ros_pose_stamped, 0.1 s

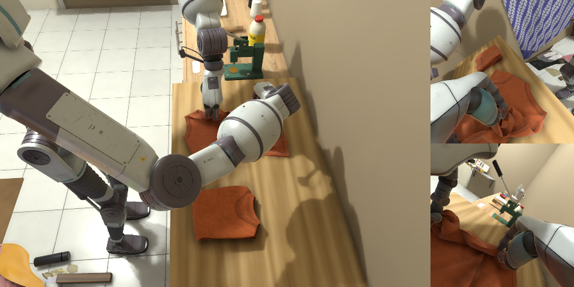R 658 79 52, -1 19 -98, -2 98 19, 0, tips 21 53 151, 31 68 154, 6 66 153. L 473 54 77, 0 16 -99, -6 99 16, 0, tips 20 -54 151, 28 -67 154, 6 -67 153. Base. Camera 438 -731 922, 4 60 -80, 100 -7 0
right_pose: {position: {x: 0.6576, y: 0.0789, z: 0.0524}, orientation: {x: 0.013, y: -0.995, z: -0.096, w: 0.003}}
right_gripper: {position: 0.0000}
right_thumb: {thumb_x: 0.0214, thumb_y: 0.0526, thumb_z: 0.1512}
right_index: {index_x: 0.0309, index_y: 0.0683, index_z: 0.1541}
right_middle: {middle_x: 0.0058, middle_y: 0.0661, middle_z: 0.1526}
left_pose: {position: {x: 0.4732, y: 0.0540, z: 0.0773}, orientation: {x: -0.032, y: 0.996, z: 0.080, w: 0.004}}
left_gripper: {position: 0.0000}
left_thumb: {thumb_x: 0.0199, thumb_y: -0.0536, thumb_z: 0.1509}
left_index: {index_x: 0.0281, index_y: -0.0675, index_z: 0.1536}
left_middle: {middle_x: 0.0063, middle_y: -0.0671, middle_z: 0.1533}
base: {forward: 0.0000, left: 0.0000, turn_left: 0.000}

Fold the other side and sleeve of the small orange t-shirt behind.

right_pose: {position: {x: 0.6590, y: 0.0751, z: 0.0489}, orientation: {x: 0.017, y: -0.995, z: -0.101, w: 0.004}}
right_thumb: {thumb_x: 0.0249, thumb_y: 0.0752, thumb_z: 0.1409}
right_index: {index_x: 0.0291, index_y: 0.0494, index_z: 0.1460}
right_middle: {middle_x: 0.0066, middle_y: 0.0606, middle_z: 0.1503}
left_pose: {position: {x: 0.4733, y: 0.0488, z: 0.0690}, orientation: {x: -0.040, y: 0.996, z: 0.084, w: 0.005}}
left_gripper: {position: 0.0005}
left_thumb: {thumb_x: 0.0249, thumb_y: -0.0765, thumb_z: 0.1408}
left_index: {index_x: 0.0286, index_y: -0.0505, index_z: 0.1459}
left_middle: {middle_x: 0.0068, middle_y: -0.0589, middle_z: 0.1491}
base: {forward: 0.0001, left: 0.0000, turn_left: 0.000}
